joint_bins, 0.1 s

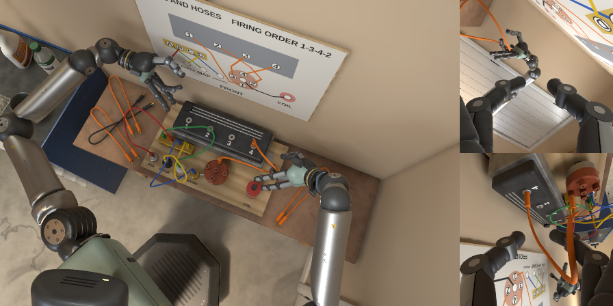R joints 106 26 -97 68 -58 44 -32, 658 -12 287, -2 70 -72, -100 -4 -1, 29, tips 0 -23 146, 23 96 134, 0 24 147, -23 97 134. L joints 109 87 -98 93 -19 59 -64, 577 364 424, 42 -90 -10, 53 15 84, 25, tips 0 22 145, 23 -101 130, 0 -21 147, -23 -101 131. Torso joints 701. Base. Camera 349 -110 1309, 20 22 -96, 73 -68 0

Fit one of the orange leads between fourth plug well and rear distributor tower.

134 122 116 119 124 144 113 115 128 128 128 128 128 128 128 130 128 128 128 128 128 128 128 128 128 128 128 51 128 128 128 128 128 128 128 128 128 128 128 128 128 128 128 128
